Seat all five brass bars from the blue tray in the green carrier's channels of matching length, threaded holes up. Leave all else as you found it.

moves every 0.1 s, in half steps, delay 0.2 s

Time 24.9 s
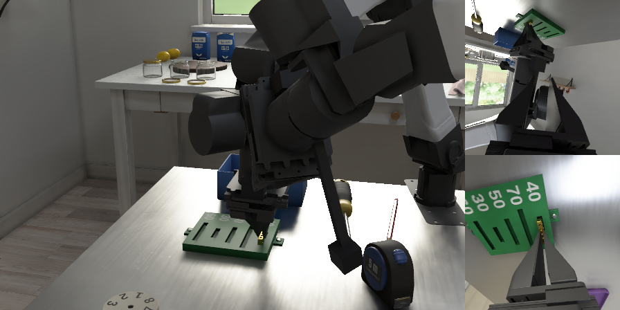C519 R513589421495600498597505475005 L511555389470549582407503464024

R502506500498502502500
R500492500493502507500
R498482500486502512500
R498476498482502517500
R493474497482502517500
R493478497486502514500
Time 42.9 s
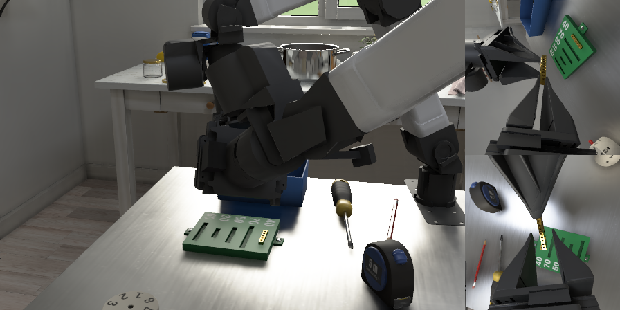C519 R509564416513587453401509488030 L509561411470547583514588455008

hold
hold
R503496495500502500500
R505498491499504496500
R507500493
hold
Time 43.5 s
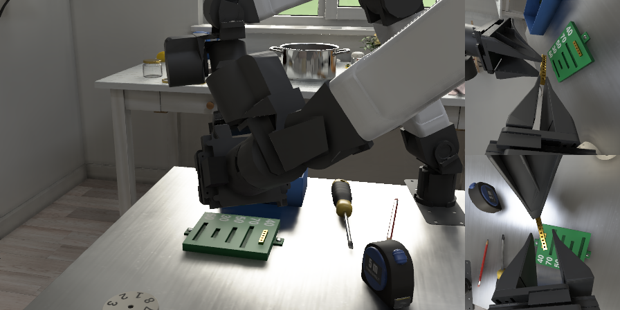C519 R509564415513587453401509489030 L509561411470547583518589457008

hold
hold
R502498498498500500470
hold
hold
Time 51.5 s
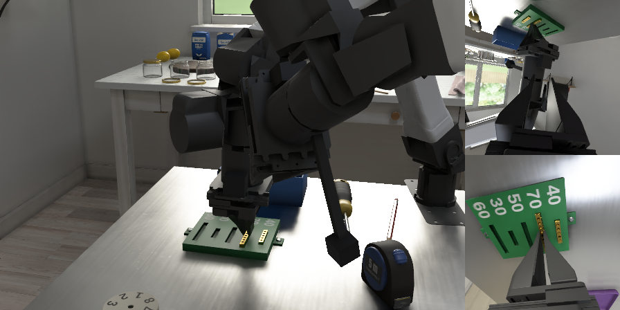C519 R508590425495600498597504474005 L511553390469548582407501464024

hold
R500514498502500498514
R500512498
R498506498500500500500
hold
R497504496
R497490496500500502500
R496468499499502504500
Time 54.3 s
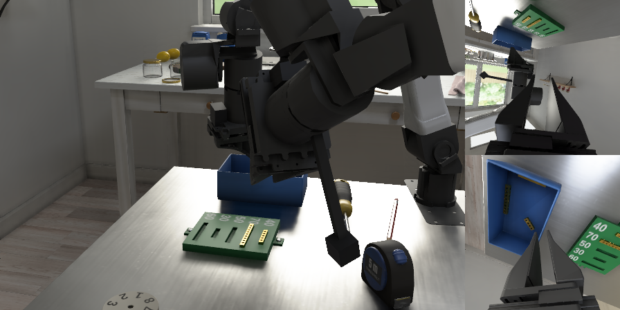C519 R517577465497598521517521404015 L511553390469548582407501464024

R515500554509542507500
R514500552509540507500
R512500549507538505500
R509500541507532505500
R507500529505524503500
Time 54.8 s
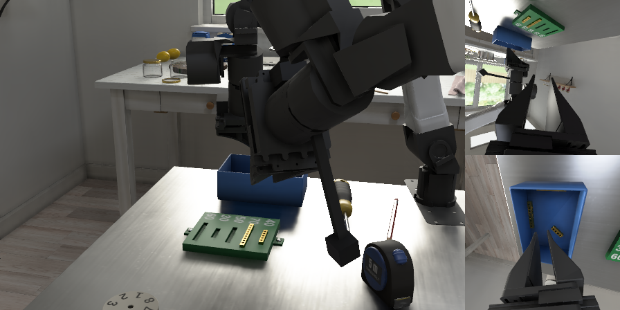C519 R520577477501596527485527405015 L511553390469548582407501464024

R505500519505516503500
R504500512502508502500
hold
hold
hold
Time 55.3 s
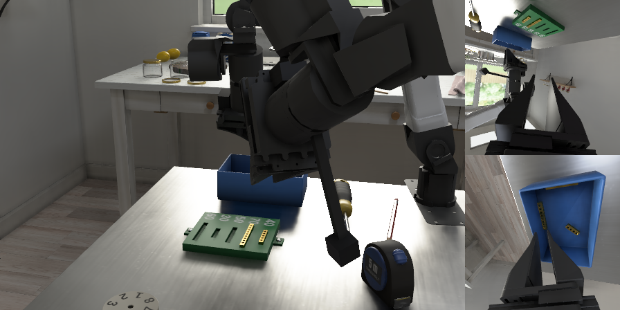C519 R521577480503596529476529407015 L511553390469548582407501464024

R500514502
R503530504500500498500
R503546508
R503556508
R504558510500502498500
R506552511
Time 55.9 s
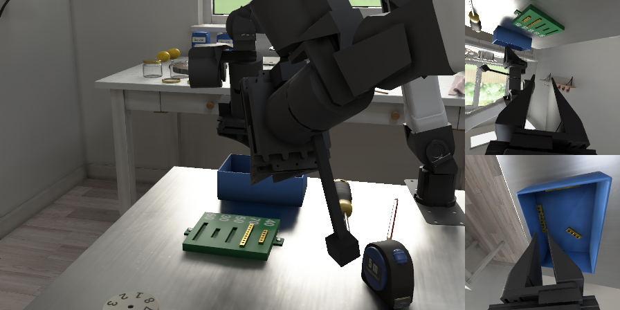C519 R521583481503596529476529407015 L511553390469548582407501464024

R504540510
R503532506
R503526504
R502522502498500498500
R501518494494500501500
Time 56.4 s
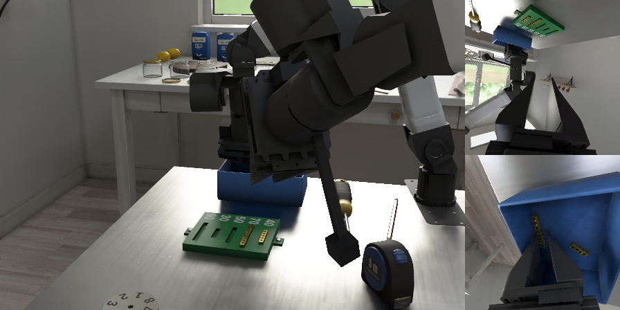C519 R521592483503596529476529407015 L511553390469548582407501464024

R496514485488500504500
R494512477483500505500
R491512467477500506500
R487512457473500508500
R487512457473500508500
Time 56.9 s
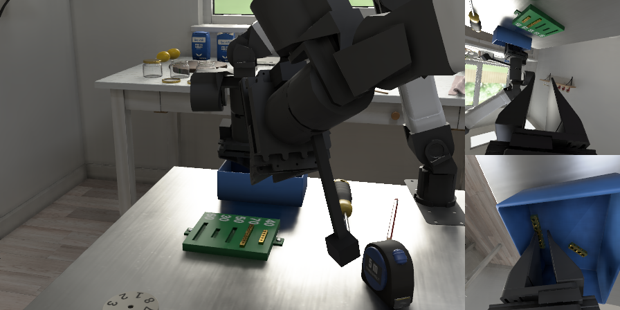C519 R520592481502597524476524406016 L511553390469548582407501464024

R488514461475500508500
R489512469479502505500
R492510475
R495504481
R496496488
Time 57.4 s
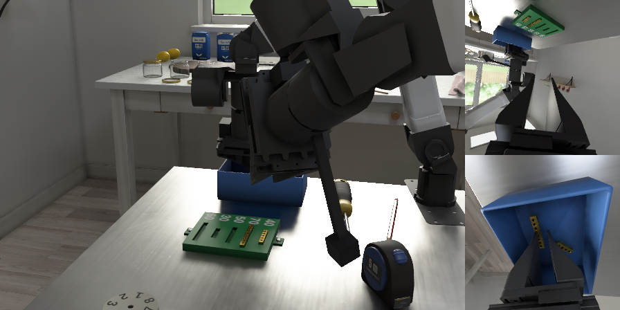C519 R519591477499599513475512404016 L511553390469548582407501464024

R497488494490500502504
R499484504
R496484515496500503500
R497488517
R498490511
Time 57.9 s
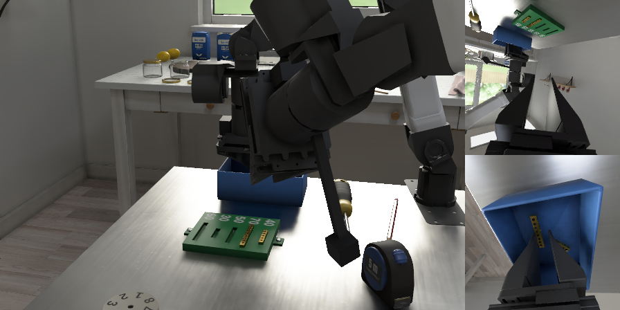C519 R520590478499600509475509403019 L511553390469548582407501464024

hold
hold
hold
R500506498
R501516496498498498500
R504522497
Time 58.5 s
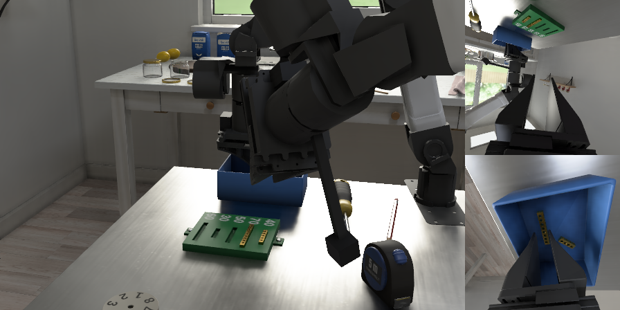C519 R520589479499600509475509403019 L511553390469548582407501464024

R504520497
R504516497
hold
hold
R501504496498500500481
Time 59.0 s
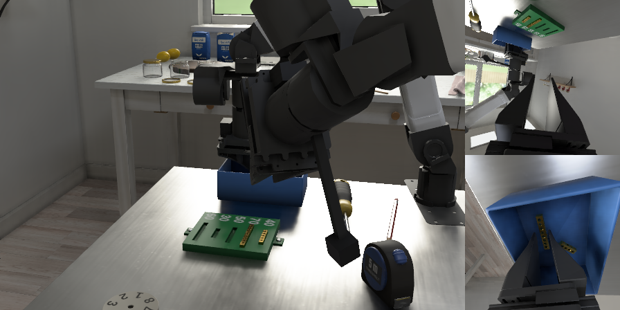C519 R520593479499600509476509403019 L511553390469548582407501464024

hold
hold
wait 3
R500490498
R497472496498500502500
R495440493
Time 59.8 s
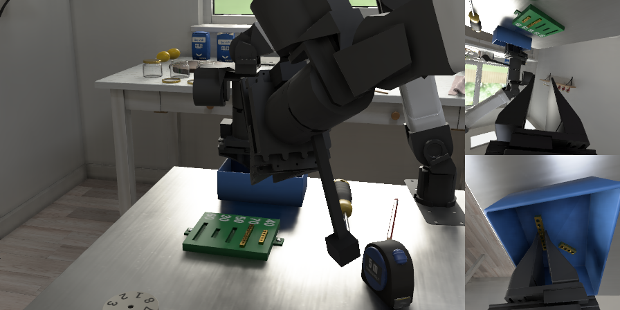C519 R520592478499600509476508403008 L511553390469548582407501464024

R492416485497504505500
R486422464488514502500
R484446440477524498500
R484466428473530496500
R484478424473532494500
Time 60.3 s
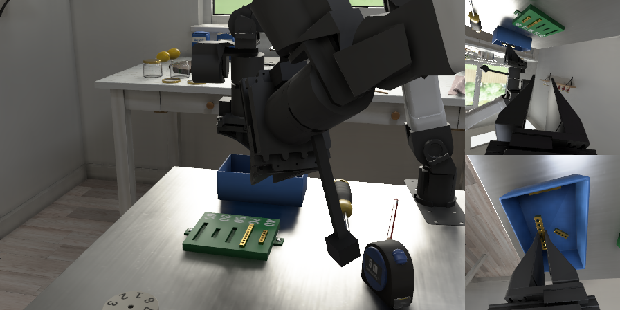C519 R518579472499600502469501405008 L511553390469548582407501464024

R484484424472532492500
R482488426472532490500
R482486428474532488500
R480486428473532486500
R482484428475532484500
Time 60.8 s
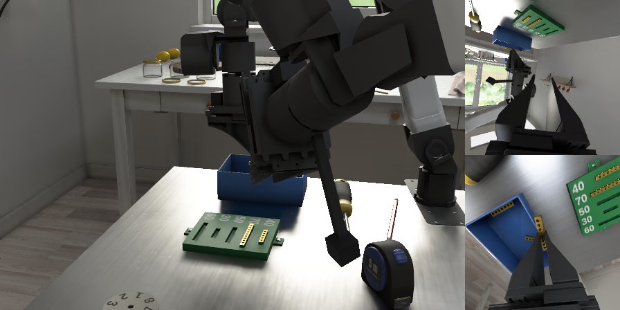C519 R515575455503598480445485418008 L511553390469548582407501464024

R482486428475532482500
R484486426476532479500
R484488428476530477500
R484488428478528475500
R485488430478528475500 L500500502
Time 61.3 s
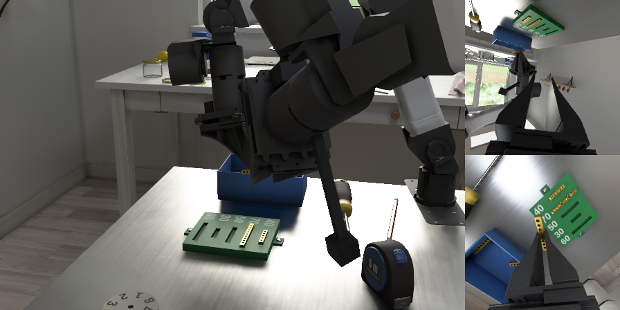C519 R511572439509591460424481438008 L511553390469548582407501464024

R483486430479528473500 L498500514
R485484431479528473500 L497500533502500500500
R483484430481526473500 L495504559
R487482431481524473500 L494508576
R494474436484518478500 L493510572
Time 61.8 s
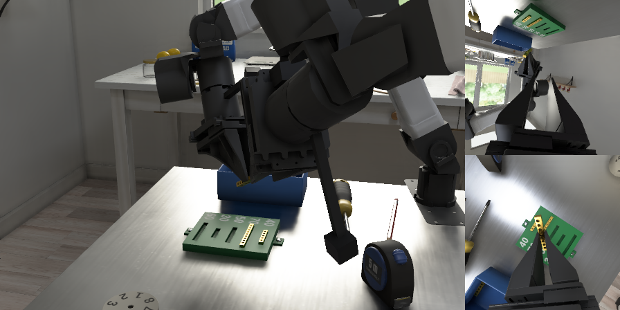C519 R508569425516582444410489458008 L511553394469548582407501464024

R502468449490512485500 L493512558
R505472465 L494510537
R503478479 L496508525
R502484489 L496504513
L497500507502500500500
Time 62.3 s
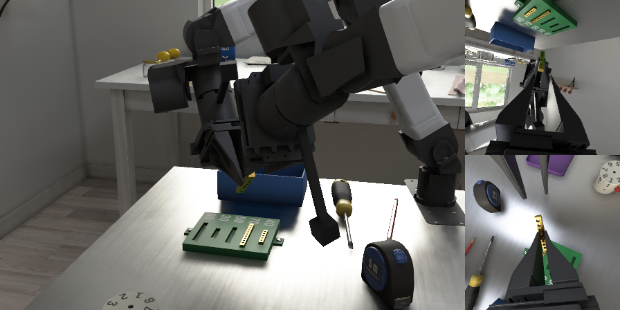C519 R507565413520575437405499468008 L509557407469548582407501464024

hold
hold
L497502509
L494506511
L492508515
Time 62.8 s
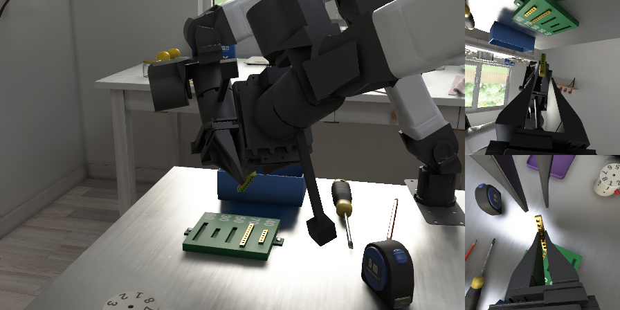C519 R507564413520575437405498468008 L509557408469548582407501464024

L495508517
L495506517
L496504513502500502500
L497500509
hold
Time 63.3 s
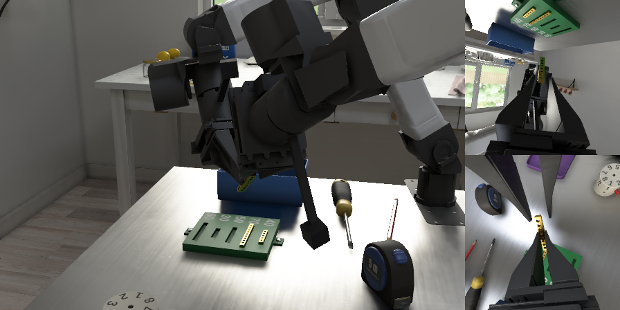C519 R507564413520575437405498468008 L508559411469547582407501464024

hold
L500502502500500500476
hold
hold
L496502503500498500500
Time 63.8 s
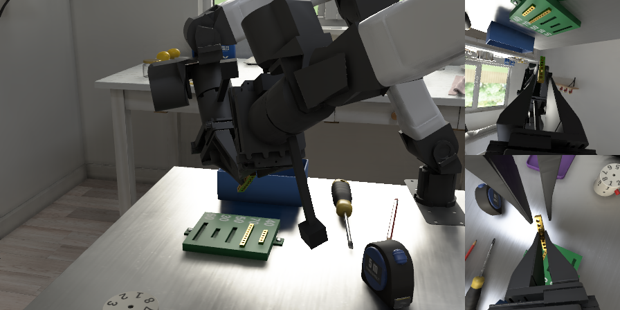C519 R507564412520575437405498469008 L508559411470547583406501465008

R501488496498500500522
hold
hold
hold
R502490498498498502500 L498502502499500504500
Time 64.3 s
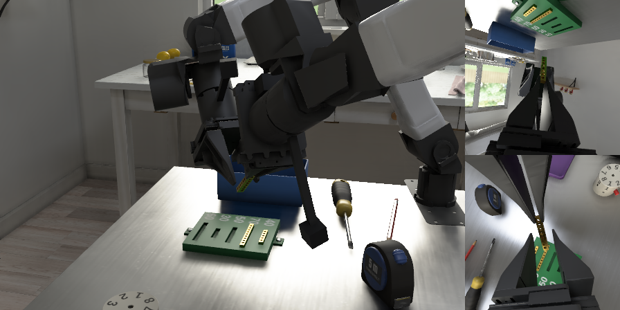C519 R507564412520575437405498469030 L508559411469547583406501465008

R500496500503496504500 L498502502490514528500
R498502500507492507500 L498502500480530554500
R494504503510490511500 L500500500473542575500
R494504503510488511500 L500494500471548586500
R496502503510488511500 L500490502470550592500
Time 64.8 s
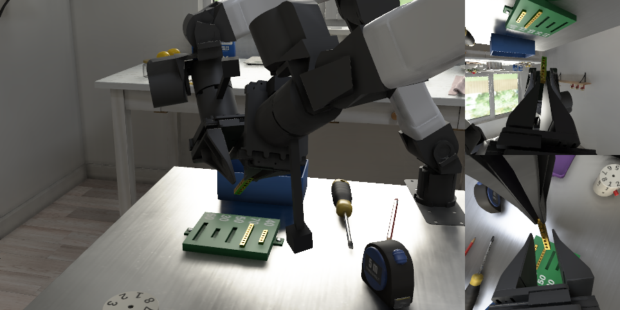C519 R507564413518578441407495464030 L508560411469548582407465486008

R498500502512488510500 L498490502468552592500
R498498502512490510500 L498492502468552592500
R498496502510490511500 L498494502469550588500
R498492502510488513500 L500494500474544577500
R500490500510488513500 L502492502480536564500
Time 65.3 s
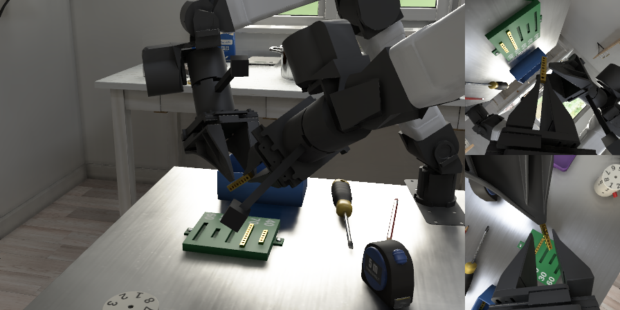C519 R506563414516584448411490456030 L508560411469548582457416533008

R500490498 L502490502490520540500
R500494500503496506500 L500492502
L500492502501502506500
L500492502
hold
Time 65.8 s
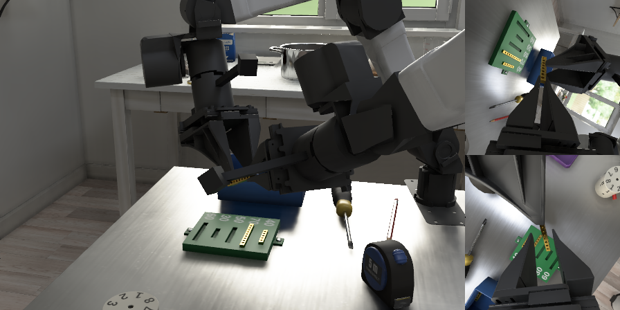C519 R506563414514587452413488452030 L508560411469548582481412544008

R502494500500500502470
hold
hold
hold
L498492500500500502516
hold
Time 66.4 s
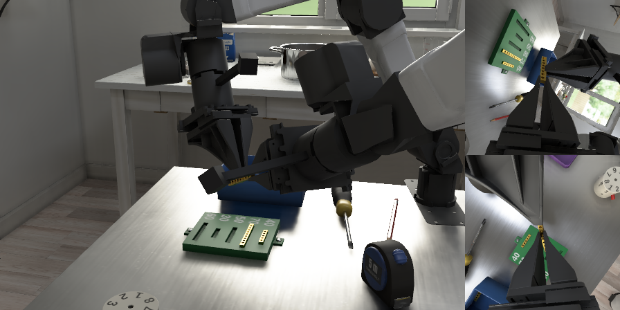C519 R506562413514587452413487452005 L508560411469548582481412544008

hold
hold
R502496502 L500492498
R499498504505496505500 L502488488
R495500505508494511500 L508486472500498500500
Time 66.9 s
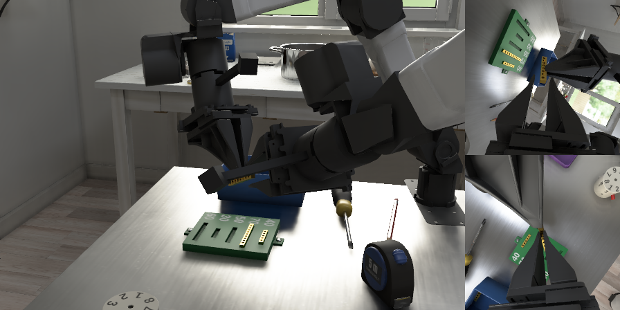C519 R506562414514587452413487452005 L508560411469548582481412544024

R486504514515490518500 L523480456501494494500
R483508521520488521500 L540476447504492485500
R481510523522486525500 L549480452508486476500
R484512525522486525500 L551488464511482470500
R485510523520486523500 L543496479513482466500
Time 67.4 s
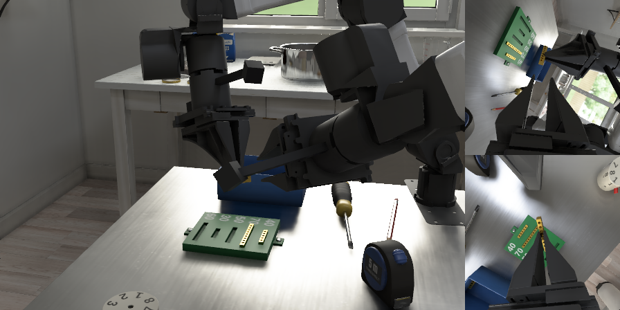C519 R503565417506593464419484444005 L514554402468547582473412539024

R489508518517484520500 L528496487513482466500
R493504509511460520500 L515498492512480464500
R499498504506432523500 L508498497512480464500
R498496498502410526500 L502498500513480466500
R498498498504400528500 L500498502513480466500
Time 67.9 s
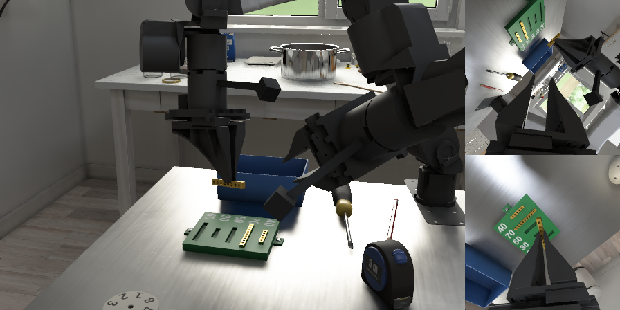C519 R501567421497597475440478423005 L520554399469547582443421524024

R500502498504394528500 L498500500510478464500
R500502500504394528500 L496500501510478464500
R500502500504394528500 L498500500512480464500
R498500500504394528500 L498500500513480466500
R500500500504394528500 L498500500513480466500
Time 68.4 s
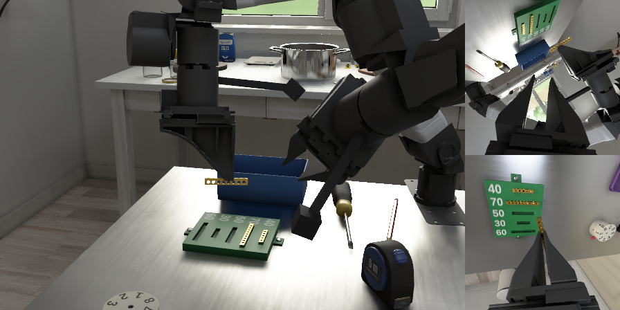C519 R501567421496597474532477408005 L520554399469548582419441503024

R500500500504396528500 L496498503513480466500
R502500500504408524500 L496498503515480465500
R500498502505426519500 L496498503513480466500
R489510508509452517500 L498498500512480464500
R476526514512470514500 L496498501512480464500
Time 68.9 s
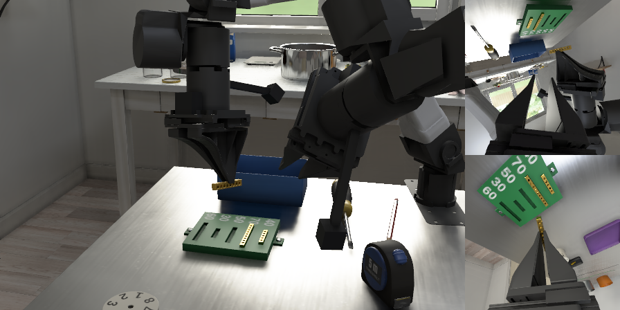C519 R501567421498597475586489450005 L519554400468548582408463486024

R465540522519478515500 L496498501513480466500
R458548527523478519500 L496498501513480468500
R456558529523480519500 L498498500511482470500
R462564526520482513500 L498498500510486474500
R476558516513488508500 L498498502507490481500
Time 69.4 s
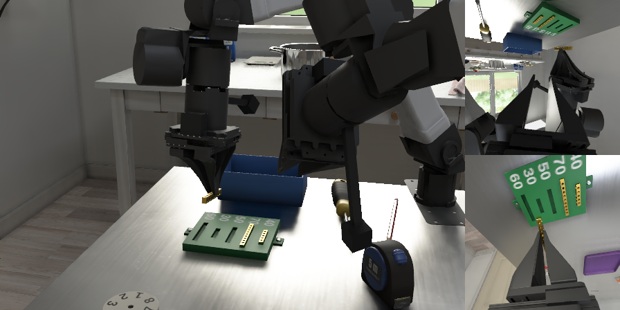C519 R492577427487599489595509469005 L519554399468548582406494467024

R491546507 L498498500504492487500
R497530505 L498498500503496493500
R498520500
hold
L500500502
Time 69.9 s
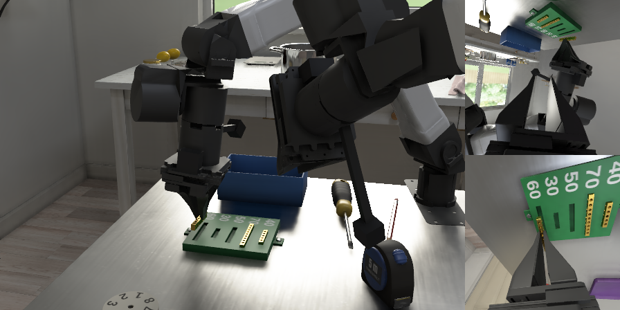C519 R490585428485599492595513473005 L519553399469548582407501463024

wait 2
R498508511502502502500
R497510517503504504500
R499516516
R500516510
R498506502
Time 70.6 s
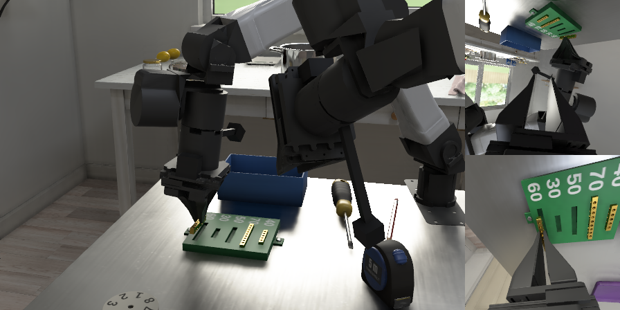C519 R490588430484599494595513472005 L519553399469548582407501464024

R500500500
R506500497
R510504496498500502500
R513504494
R515502496
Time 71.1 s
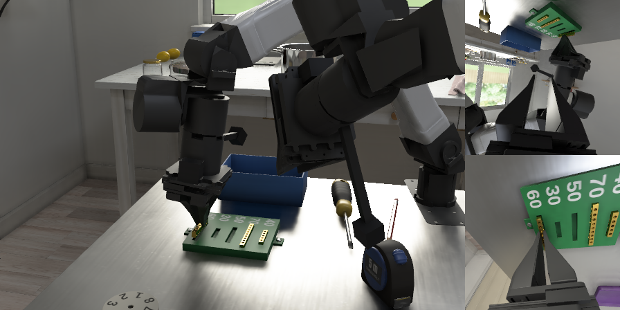C519 R490588430483598494595514472005 L519553399469548582407501464024

R512504500
R507510505501500494500
R503508506
R501508506499500494500
R502506510497500494500
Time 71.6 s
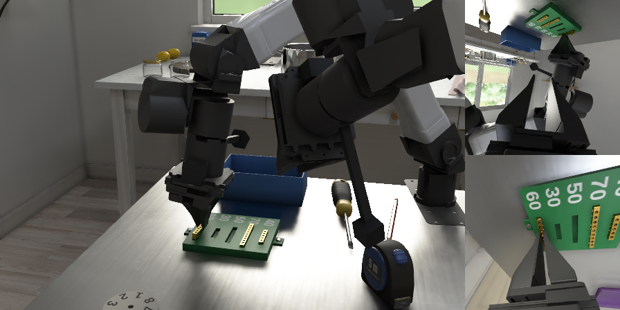C519 R490589430482598494595515473005 L519553399469548582407501464024

R504504515499500492500
R505506519500500490500
R506506523502502488500
R506508523506502487500
R505512521512500486500
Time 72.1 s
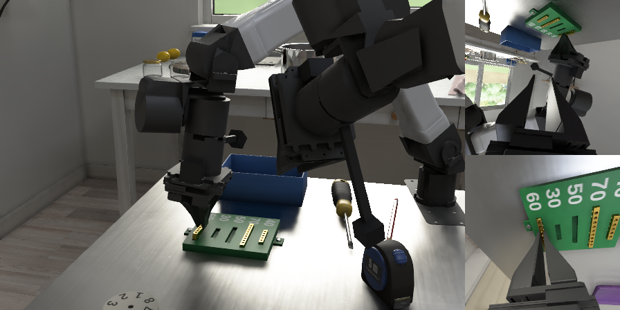C519 R490589431486599490596511473005 L519553400469548582407501464024

R504514515516500485500
R504516512518502485500
R504516510516502487500
R501518508515502492500
R501518504
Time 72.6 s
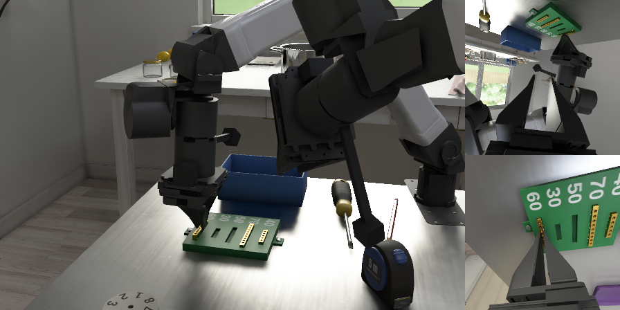C519 R490590430494600496596504474005 L519553399469548582407501464024

R500518500
hold
hold
R496512503502500500514
R496510501
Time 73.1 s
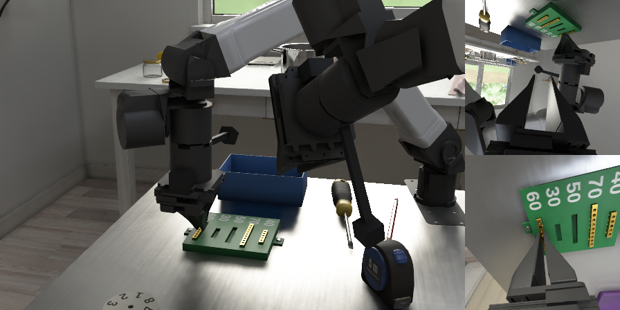C519 R490590430496600499596504473005 L519553399469548582407501464024

R498510498
R496506503
R496490501502500502500
R498472500500500502500
R500444510498504500500
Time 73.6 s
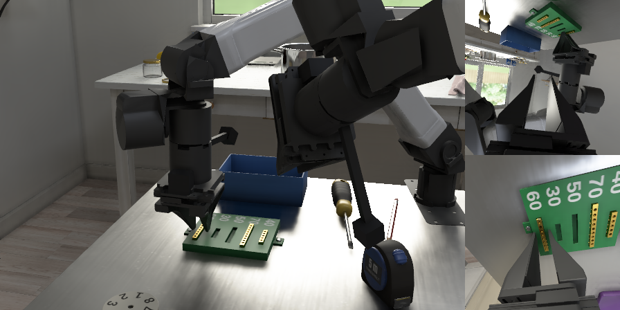C519 R490590430495600499596504473019 L519553399469548582407501464024

R505422517494508501500
R514430534488520502500
R525456553482530503500
R533480568480536501500
R536492571478536501500
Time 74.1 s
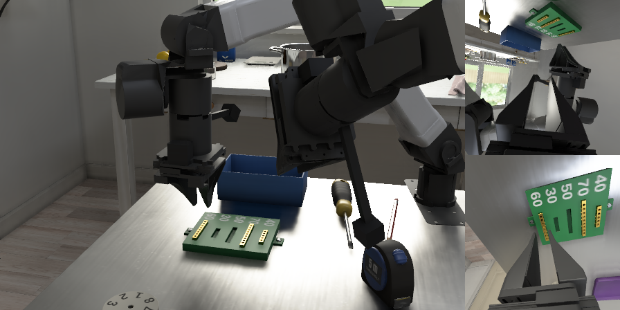C519 R492578436495600494593503463019 L519553399469548582407501464024

R536496571478536501500
R535498569478536501500
R535498569478536503500
R535496569479536505500
R536496571479536505500
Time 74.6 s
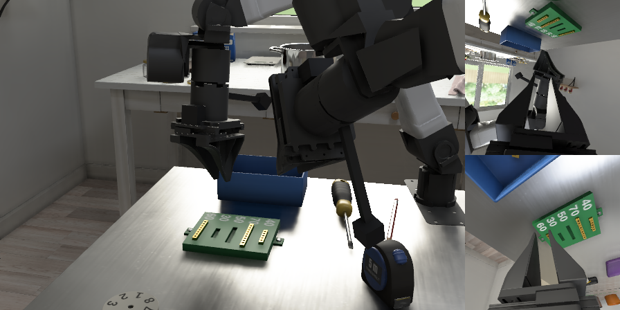C519 R500577453490597479578495438019 L519553399469548582407501464024

R534496572479536505500
R530498562481532505500
R527498552483528505500
R520498535488520504500
R514498522492512503500
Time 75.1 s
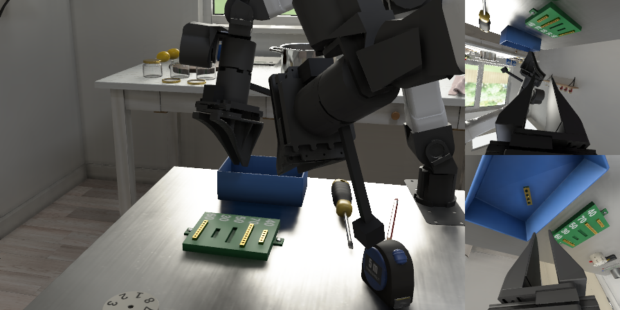C519 R507577469479593469559486420019 L519553399469548582407501464024

R508498513496506503500
hold
hold
hold
R500518498498500500500
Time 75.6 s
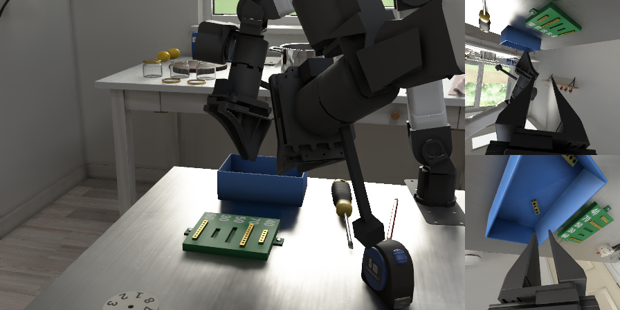C519 R509577472477592467555484418019 L519553400469548582407501464024

R499536496498498500500
R501556494
R503564493500498498500
R503558493
R503544495
R502528498500498500500
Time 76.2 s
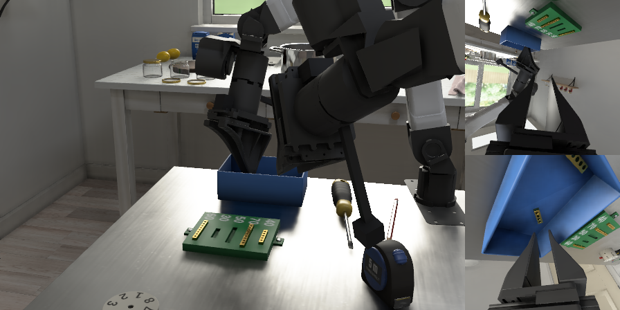C519 R509587471477591466556484419019 L519553399469548582407501464024

R502518498
R502512498
hold
hold
R502504498500498500481
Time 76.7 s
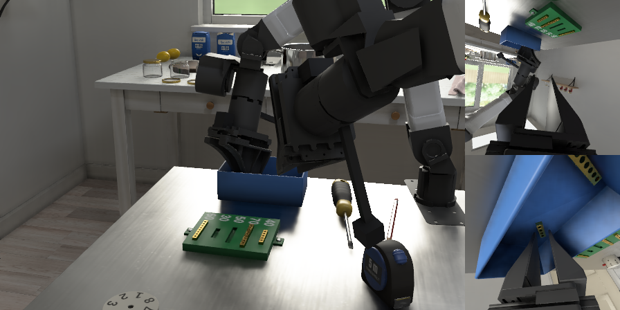C519 R509591471477591466556484419019 L519553399469548582407501464024

hold
hold
hold
hold
hold
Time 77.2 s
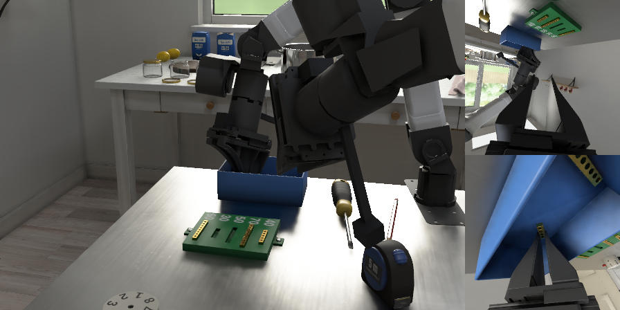C519 R509591471477591466556484419008 L519553399469548582407501464024

R498484500498504498500
R496464503498510498500
R494436501495518497500
R496420503493524495500
R497418505493526495500
R498430502493528493500
R500454500487548484500
